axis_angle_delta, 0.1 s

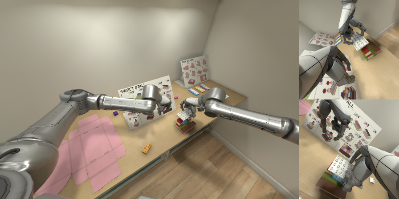R 645 -156 128, 0 0 -100, 74 67 0, 34, tips 14 16 126, 16 84 127, 7 49 68, -11 46 60. L 617 -1 141, 7 6 -100, -71 70 -1, 21, tips 14 -25 134, 17 -77 136, 7 -47 80, -11 -43 71. Base. Head 9 40. Camera 140 13 642, 76 12 -64, 16 -99 0

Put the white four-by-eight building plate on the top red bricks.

right position: 0.0 0.0 -1.2; rotation: -0.10 0.97 0.22 0.5; gripper: 1.9; thumb: 0.1 2.4 -0.6; index: 0.3 -2.3 -0.7; middle: 0.0 0.0 0.1; ring: 0.0 0.0 0.0
left position: 0.0 0.0 0.0; gripper: 2.1; thumb: 0.0 0.0 0.0; index: 0.0 0.0 0.0; middle: 0.0 0.0 0.1; ring: 0.0 0.0 0.0
base: 0.0 0.0 0.0
